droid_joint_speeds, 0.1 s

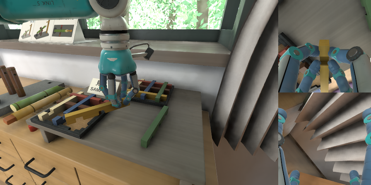R joints 8 -3 4 138 10 -89 82, 456 -246 180, 78 18 -59, 20 -98 -4, 126, tips 0 -73 123, 72 0 123, 0 72 123, -72 0 123. L joints 71 47 -65 109 -102 91 -12, 435 157 151, 1 -1 -100, 7 -100 1, 16, tips 0 14 123, 16 0 123, 0 -16 122, -15 0 122. Torso joints 316. Base. Camera 167 26 316, 86 26 -44, 29 -96 0

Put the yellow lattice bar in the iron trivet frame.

[0.00, 0.00, 0.00, 0.00, 0.00, 0.00, 0.00, 0.00, 0.000, 0.000, 0.000, 0.000, 0.000, 0.000, 0.000, 0.000, 0.000, 0.000, 0.000, 0.000, -0.17, 0.63, -0.03, 0.64, 0.07, -0.14, -1.71, 0.99, 0.000, 0.000, 0.000, 0.000, 0.000, 0.000, 0.000, 0.000, 0.000, 0.000, 0.000, 0.000, 0.000, 0.000, 0.000, 0.00]
